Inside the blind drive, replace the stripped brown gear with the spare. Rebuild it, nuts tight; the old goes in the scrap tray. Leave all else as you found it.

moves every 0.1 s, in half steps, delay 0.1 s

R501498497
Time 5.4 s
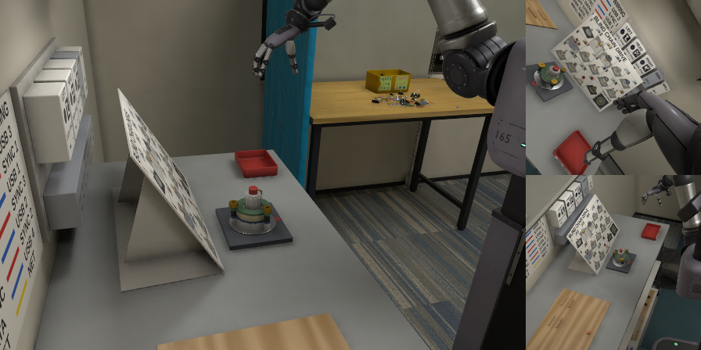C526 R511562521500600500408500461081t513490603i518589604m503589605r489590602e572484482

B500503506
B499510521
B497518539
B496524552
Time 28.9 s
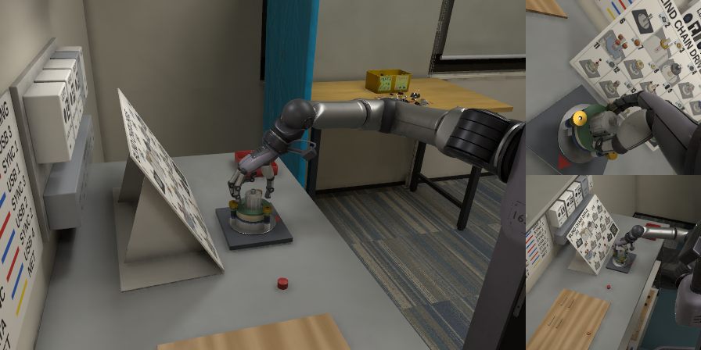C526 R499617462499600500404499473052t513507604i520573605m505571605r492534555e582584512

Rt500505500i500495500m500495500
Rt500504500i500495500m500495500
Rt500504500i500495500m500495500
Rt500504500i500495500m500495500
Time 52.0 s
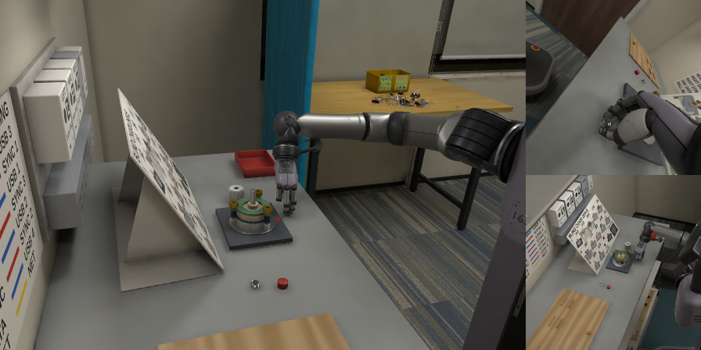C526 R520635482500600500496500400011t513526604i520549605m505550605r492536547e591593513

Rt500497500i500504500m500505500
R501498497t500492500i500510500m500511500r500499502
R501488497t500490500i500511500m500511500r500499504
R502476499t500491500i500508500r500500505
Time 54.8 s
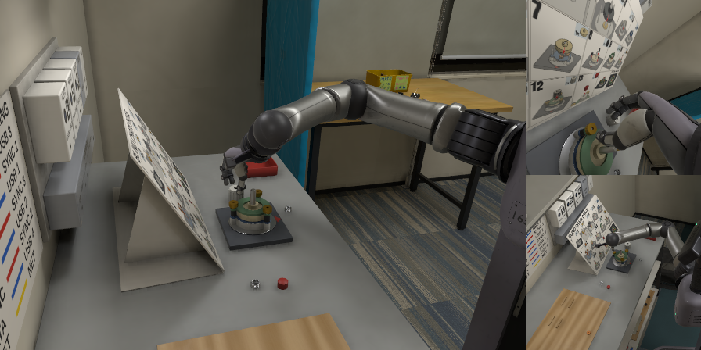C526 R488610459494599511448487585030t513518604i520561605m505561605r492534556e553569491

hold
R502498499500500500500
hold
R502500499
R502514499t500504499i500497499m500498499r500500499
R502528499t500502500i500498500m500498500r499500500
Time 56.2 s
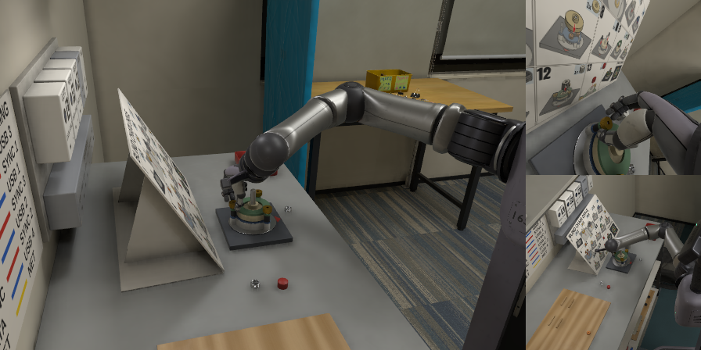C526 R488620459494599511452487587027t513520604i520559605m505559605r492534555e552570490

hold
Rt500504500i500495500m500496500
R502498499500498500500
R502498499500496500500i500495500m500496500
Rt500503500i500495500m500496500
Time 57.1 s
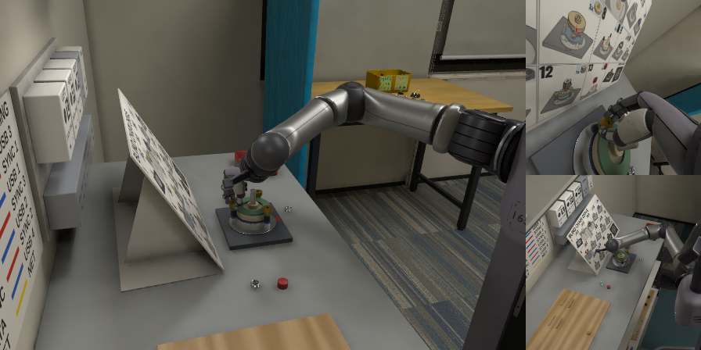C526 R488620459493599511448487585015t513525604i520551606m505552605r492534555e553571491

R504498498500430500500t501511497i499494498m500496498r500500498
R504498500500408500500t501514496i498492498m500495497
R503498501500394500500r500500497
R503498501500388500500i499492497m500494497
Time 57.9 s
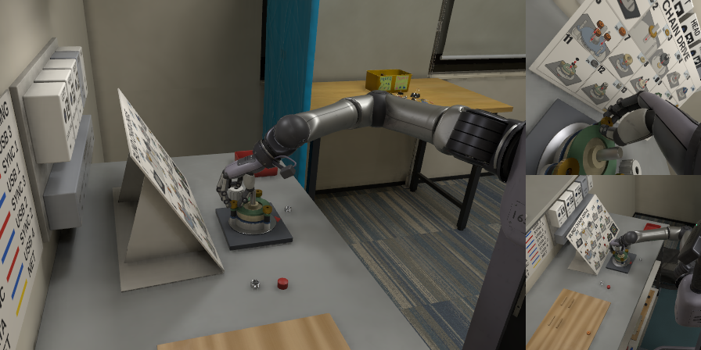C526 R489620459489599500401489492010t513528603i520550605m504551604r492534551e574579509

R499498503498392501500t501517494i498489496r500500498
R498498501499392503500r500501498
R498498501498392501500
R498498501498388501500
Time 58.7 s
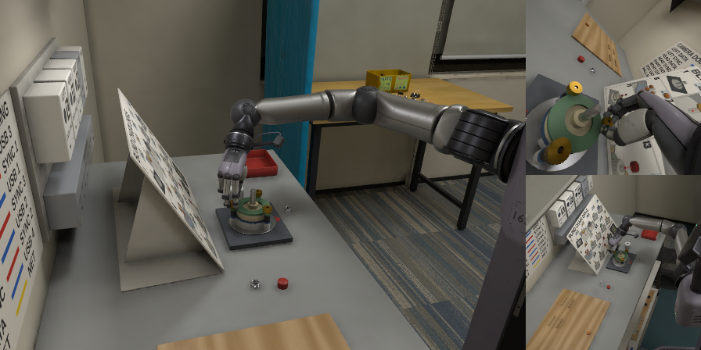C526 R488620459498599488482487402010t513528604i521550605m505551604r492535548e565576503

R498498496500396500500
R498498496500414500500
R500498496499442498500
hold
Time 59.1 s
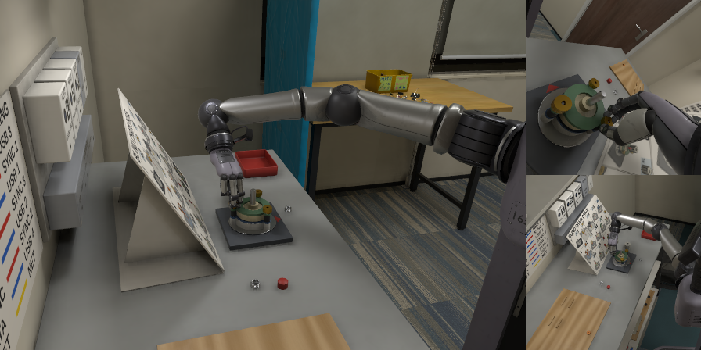C526 R488620459504599488539487409010t513528604i521551605m505551605r492536547e548571484

hold
hold
hold
R503498496502500499500t500510497i498493498m500495498
R503496496502506499500t500502500i500499500m500499500
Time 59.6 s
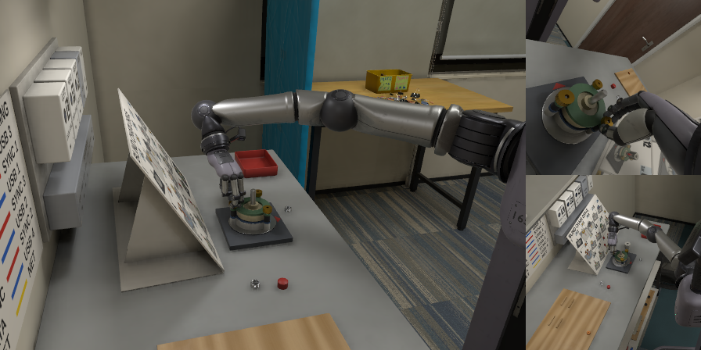C526 R488620459506599488546486412010t514528604i521550605m505551604r492536547e545572477

R502494499502530499500t500499500i500501500m500501500
R504490498502558499500t500498500i500502500m500503500
R504486500502588499500t500497500i500503500m500504500
R506482499500608500500t500494500i500507499m500506500r500500501
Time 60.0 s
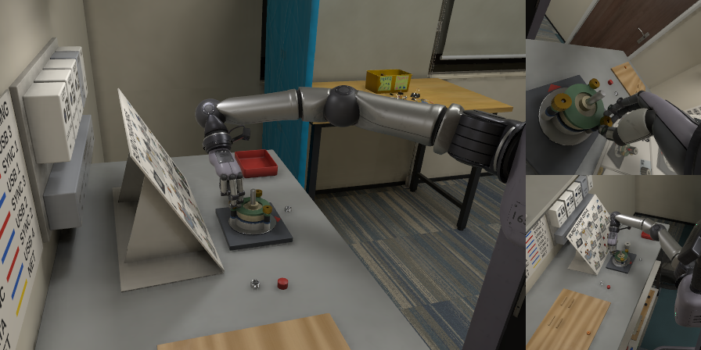C526 R488619459504599488533488406014t514526604i521553606m505553605r492536547e548570485

R507488496498618501500t499495500i499506499m500504500r500499504
R506492495498622501500i499504499r500498505e607556591
R505496493498620501500i499501500m501501500r500498505
R504494496499616503500r500499504
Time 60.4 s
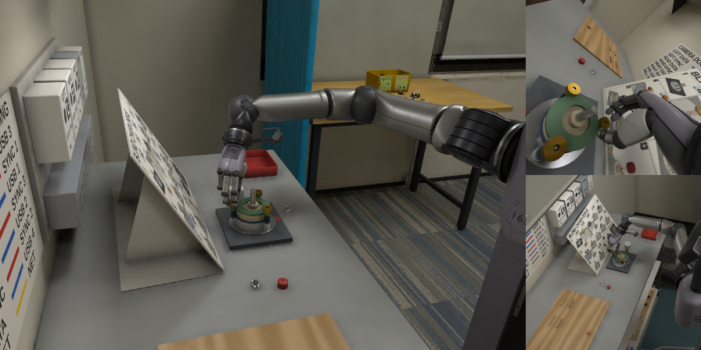C526 R488618459497599489468489406025t513521604i520559605m505558605r492534551e566577504

R504494496499612503500r500500503
R502494495499610503500
R502496495498610501500
R499498494499614503500
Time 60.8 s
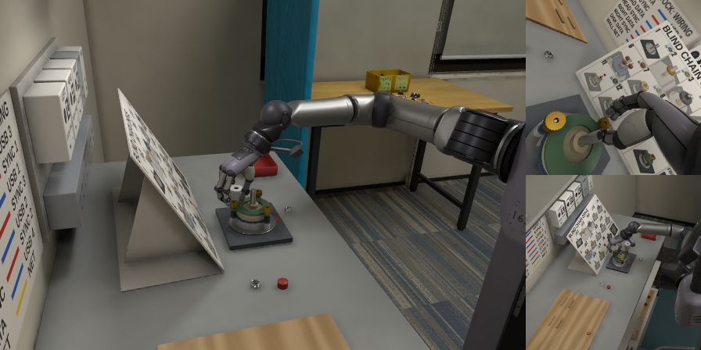C526 R489617459490599494416489447026t513520604i520559605m506558605r492534555e577580510

R499498494499618503500t501498501
R500498496501622502500t501497501
R498498496501624502500
R496506497501626502500
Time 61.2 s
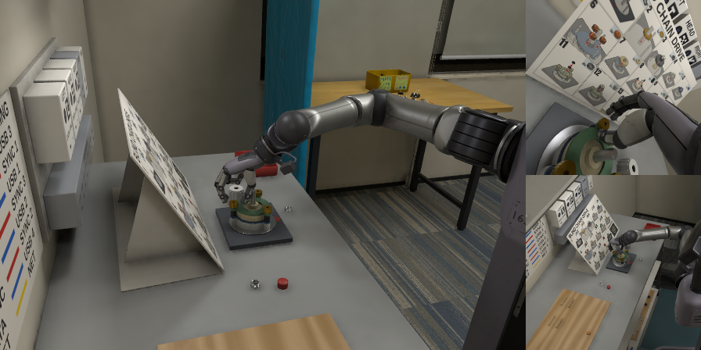C526 R489617459488599501401488512027t512520605i520559605m506558605r492534555e572578508

R498510496503620501500
R499512498503608501500
R502508499504584500500
R502506499504552498500
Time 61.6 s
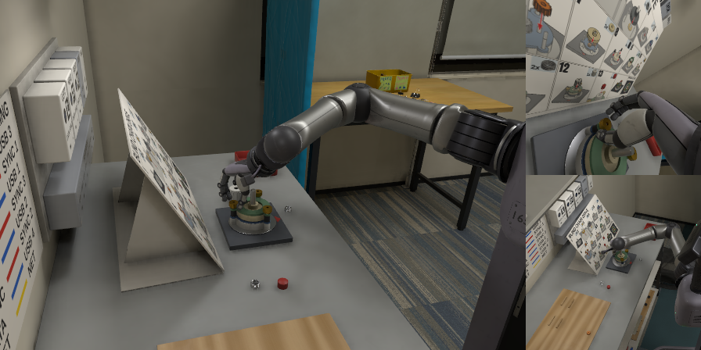C526 R488619458491599508433488573027t512519605i520559605m506558605r492534555e557572496

R502500499502522499500
hold
hold
hold
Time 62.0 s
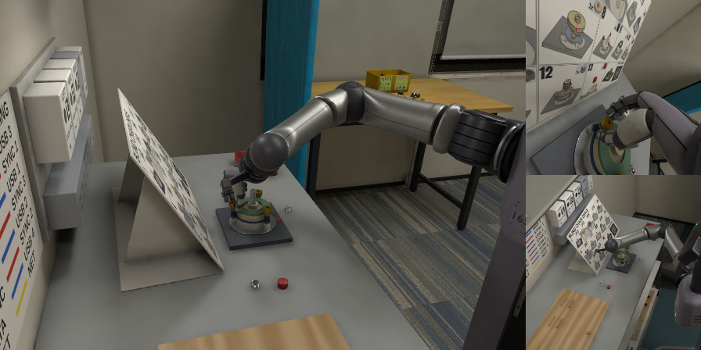C526 R488620459494599511451487586027t512519605i520559605m506558605r492534555e552570490

hold
Rt500506500i500495500m500496500
R502498499500498500500
Rt500506500i500495500m500496500
R502498499500496500500t500505500i500495500m500495500
Rt500505500i500495500
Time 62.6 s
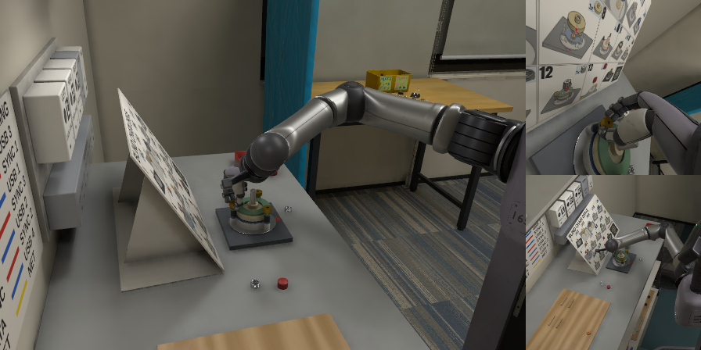C526 R488620458494599511450487586018t513525605i520555605m506555605r492534555e552570491

R502500499500492500500t500501500i500495500m499500500
R502500499500476500500t500502499i500498500m500499500
R503500501500454500500t501510497i499496499m500495498
R503498501500422500500t501518494i498493497m500491497r500500498
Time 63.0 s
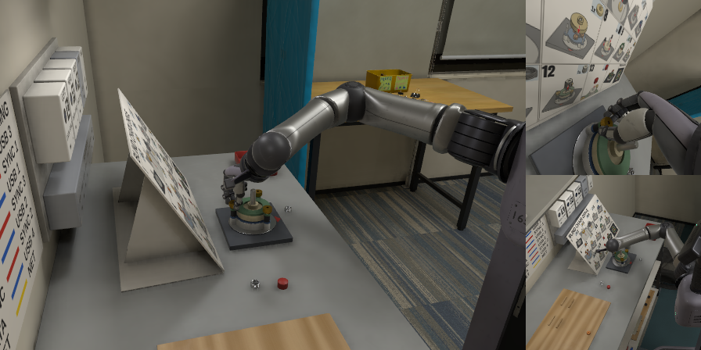C526 R488620458493599511445487583014t513526605i520551606m505554605r492534555e553571492

R504498503500398500500
R504498503500382500500t500517494i499493497r500500497
R504498503501376502500t501519493i499492497m499492496
R504498503499376503500t501521492i499491497m499491496r500500498
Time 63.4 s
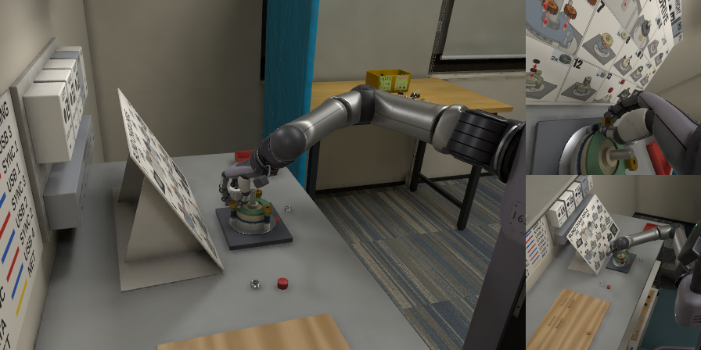C526 R488620458490599506411488543011t514527605i520550605m506552605r492534553e565575503

R502500504498378501500t501521492r500500498e566522538
R500498504498384501500t500521492m500490496r500500498
R500498504499392503500t500520492i498490496r500500498
R497498504499394503500
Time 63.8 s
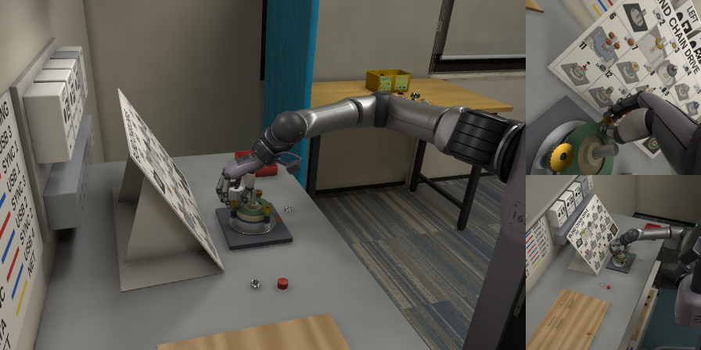C526 R489620459489599497404489473010t514529604i520551605m505552605r492534550e577580510

R496500502498394501500m499489495r500501498
R496500502498390501500
R496500502498384501500
R496498500498380501500
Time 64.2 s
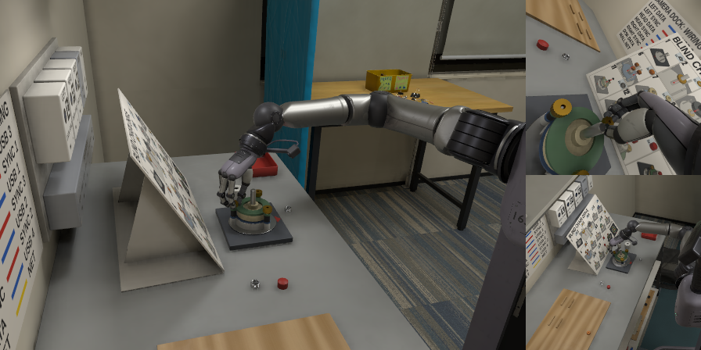C526 R489620459493599491439489422010t514529604i520551605m505552605r492535548e573579509

R496498500497376499500t499519492r500501499
R495498498497380499500
R496498497498394501500
R496496496498416501500
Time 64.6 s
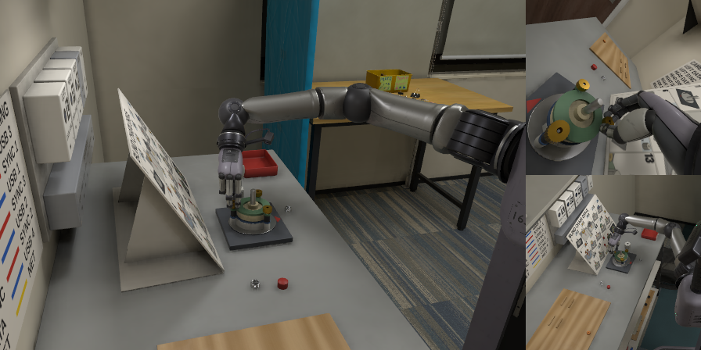C526 R489620460501599488505488401010t514529604i520551605m505553605r492535547e556572495

R497498495498450501500
R500498496500476500500
Rt498519493i498489496r500501500
hold
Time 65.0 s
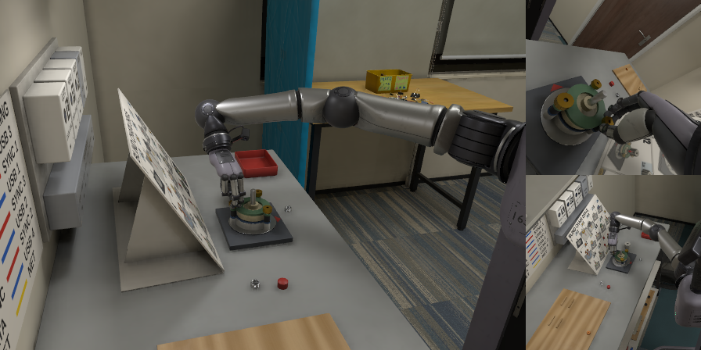C526 R488620460505599488541487410010t514529604i520551605m505552605r492536547e546571481

hold
Rt498513496i499493498m500493497
R500496496500506500500t500503499i500499499m500498499
R500494496500530500500t500499500i500501500m500501500
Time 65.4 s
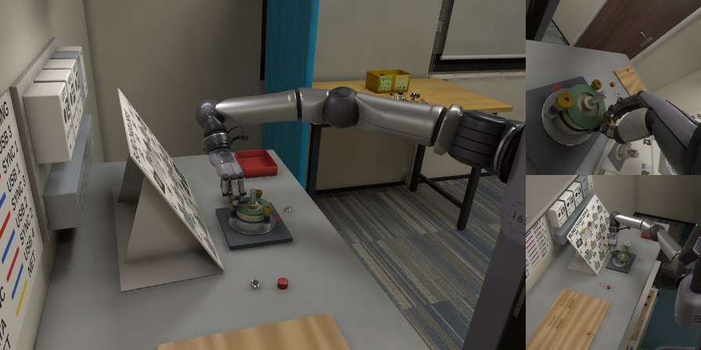C526 R488620460505599488542487410011t513528604i520551605m505552605r492537547e546571481

R501488497500560500500t500498500i500503500m500502500
R504484498500590500500t500497500i500504500m500504500
R506484499500608500500t500495500i499505500m500505500r500499501
R507488496498620501500t499494500i499505500r500499504
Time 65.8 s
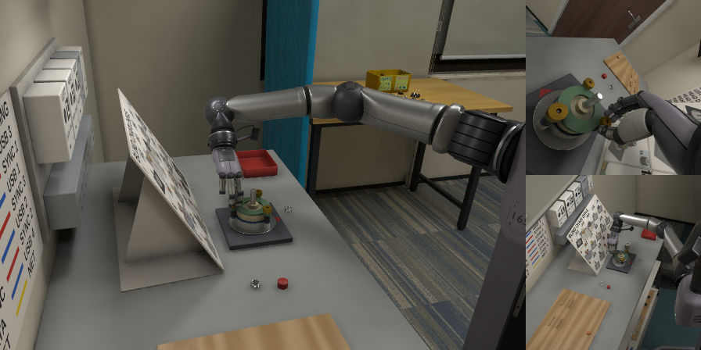C526 R488619459502599489515488402016t514526605i521555605m505555605r492537547e554570492

R504492496498624501500i499503500r500499504e602554583
R504494494496622502500r500499505e588542558
R504494496499616503500m501500500r500499504
R504494494499612503500r500499504
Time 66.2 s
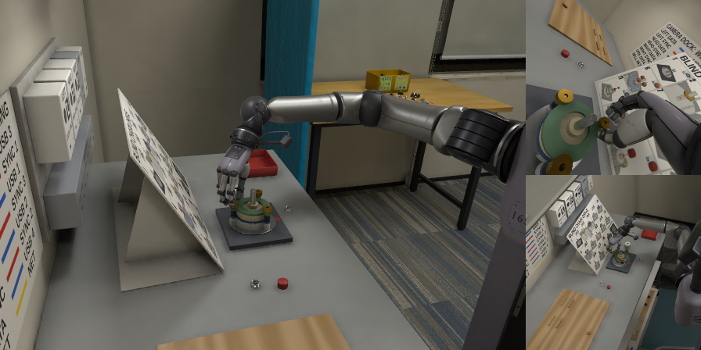C526 R488618459494599491446489416026t513520605i520559605m505559605r492535551e571579507

R504496494499610503500
R499496494499612503500
R499498494499616503500
R499500494499622503500
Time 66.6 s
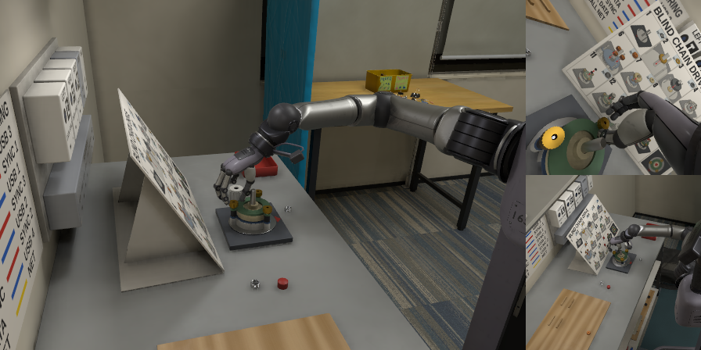C526 R489617459489599497406489467025t512521604i520559605m506559605r492534555e577580511

R498504496499626503500
R497508499501620502500
R499512498503608501500
R499510498503582501500
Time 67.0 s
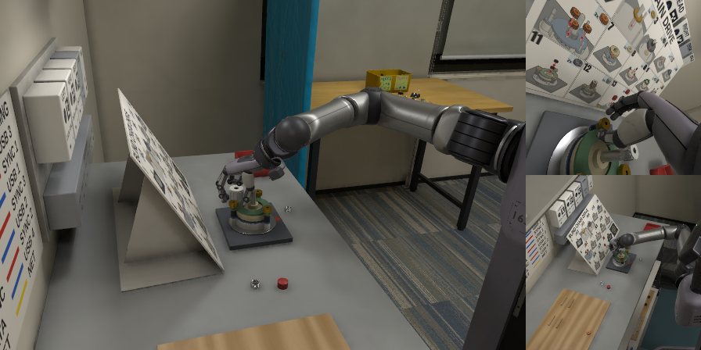C526 R489618459489599504408488537026t513520605i520559605m506559605r492534555e567576505

R502506499503548501500
hold
R503500501502506499500
hold
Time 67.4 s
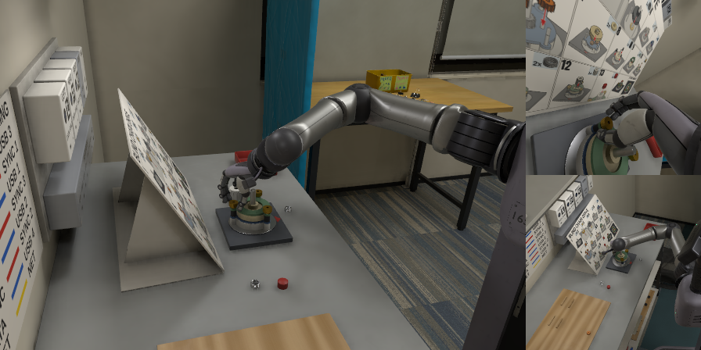C526 R488620459490599508427487567026t513520605i520559605m506559605r492534555e559573498

hold
Rt500506500i500495500m500495500
R502498499502498499500
Ri500495500m500494500
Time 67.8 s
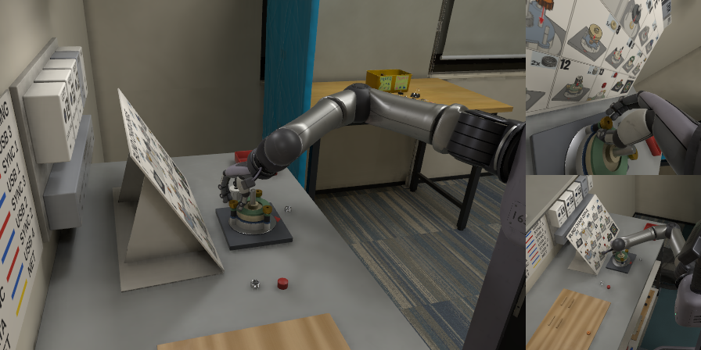C526 R488620459491599509427487568025t513521605i520558605m506558605r492534555e558573497

R502498499500496500500t500505500i500495500m500494500
R500498500500496500500t500501500i500495500m500494500
R500498500500492500500t500502500i500499500m500499500
R502500499500478500500t500510497i499497499m499496498r500500499
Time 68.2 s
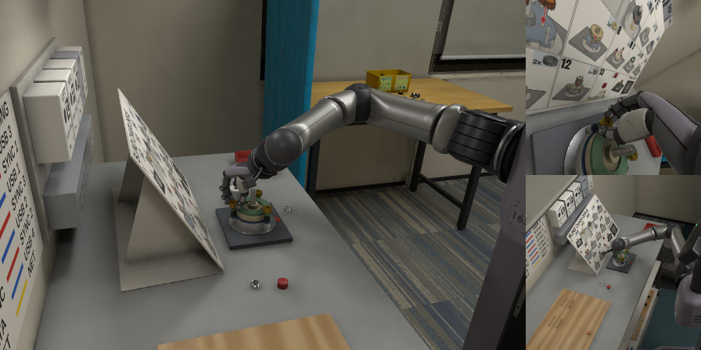C526 R488620459491599509426487566014t513525605i520552606m506552606r492534555e559573498

R502500499500458500500t501518493i499494497m499493496r500500497
R503500501500430500500t502523491i499490496m499490495
R501498502500408500500t502521492
R501498502498394501500r500500498
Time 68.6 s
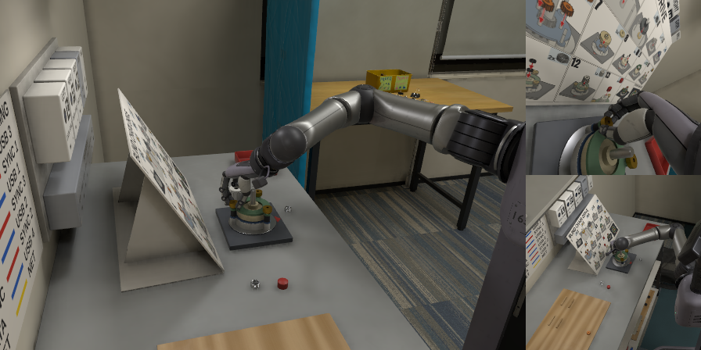C526 R489620459490599507414488549011t514528604i520551605m505551605r492534553e564575502

R501498502498390501500t501520492r500500498
R501498502498390501500r500500498
R500498500499390503500
R498498501499392503500t500519493i498490497m500490496r500500498
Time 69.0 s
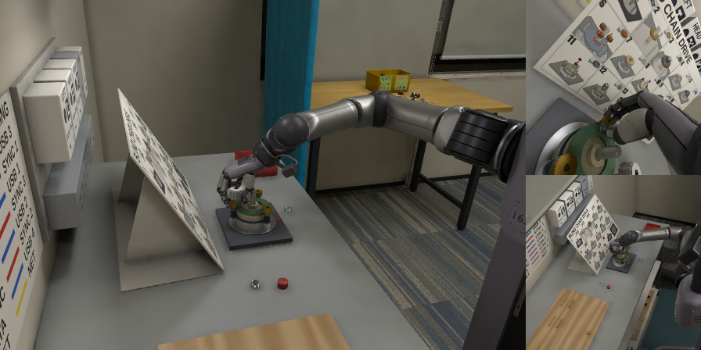C526 R489620459489599499401489488010t514529604i521551605m504550605r492534551e576580510

R498498501499392503500
R498498501499392503500
R497500499498390501500i497490496m500490495r500501498
R497498499498388501500
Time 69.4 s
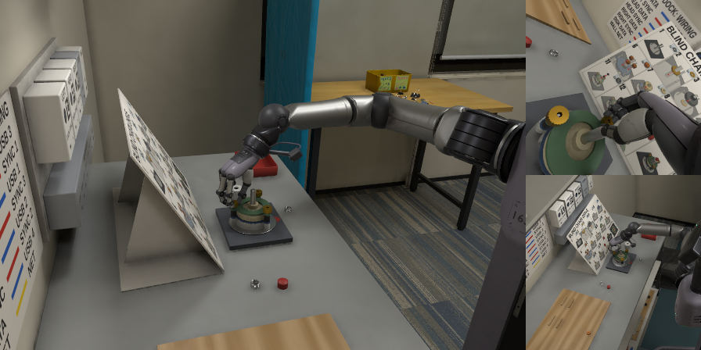C526 R489620459491599492428488431010t514529604i521551605m504551605r492534549e575580510

R497498499498386501500
R499498498498386501500
R499498498500386500500
R498498496501398502500
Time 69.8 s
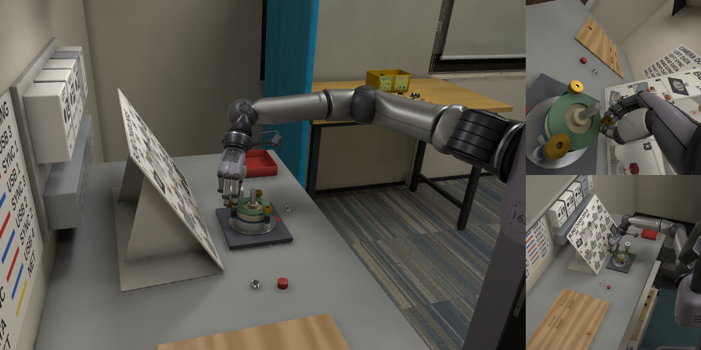C526 R488620459499599487486487402010t514529604i520552605m504550605r492535547e562574500

R498498496499414503500t499519492r500501500
R501496497498444501500
R503498496
R503498496500490500500
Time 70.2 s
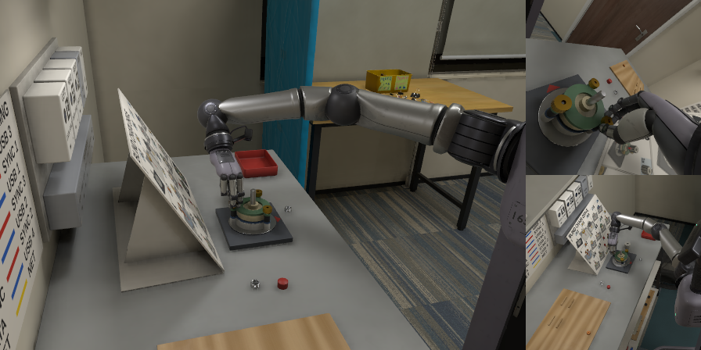C526 R488620459505599488538487409010t514529604i520552605m504550605r492536547e547570482

Rt498517493m501491496
Rt498518493
Rt498517494i499491497m500492497
Rt499508498i500496499m499496499
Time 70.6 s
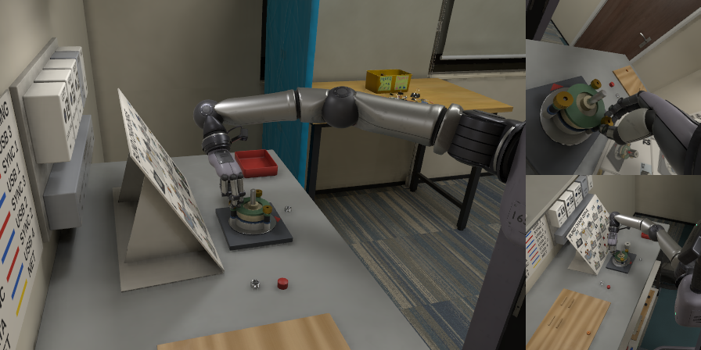C526 R488620459505599488542487410011t513528604i520551605m505550605r492536547e546571480

R502498499500504500500t501500500i500501500m499500500
R502494499500524500500t501499500i499503500m500502500
R503490501502552499500t501498500i499504500m500503500
R504486500500584500500t500497500i499504500m500504500
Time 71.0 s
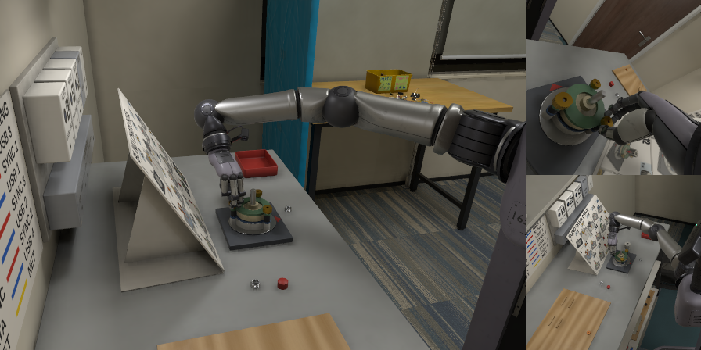C526 R488620459505599488539487409014t514526605i520553605m504552605r492536547e547570482

R507484501500606500500t499494500i500506500m500506500r500499503
R507488496501618502500t499495500i500504500r500498505
R506492495499622503500i501501500m501503500r500498506e608566589
R504494494499622503500e593552563
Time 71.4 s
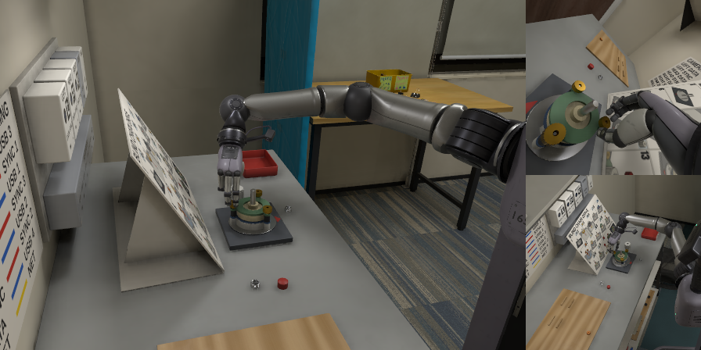C526 R488618460499599489484489402025t513521605i519559605m504557605r492535550e562574501

R503494496499618503500r500500503
R503494496499616503500r500500502
R502496495499612503500
R502496495497614504500r500500501
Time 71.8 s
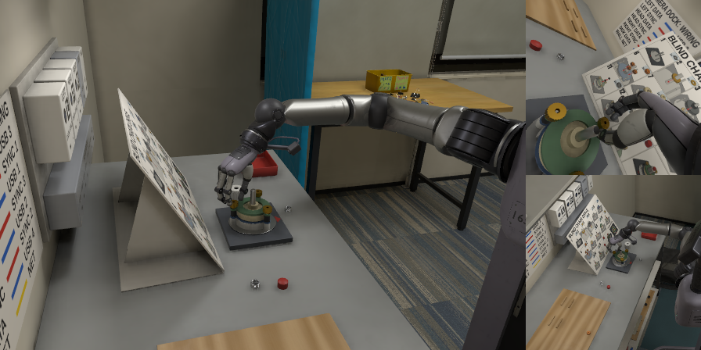C526 R489618459491599494424489436026t513520605i520558605m505558605r492534554e576581510

R499496494497618504500
R500500496499624503500
R500504496501626502500
R498508496501622502500
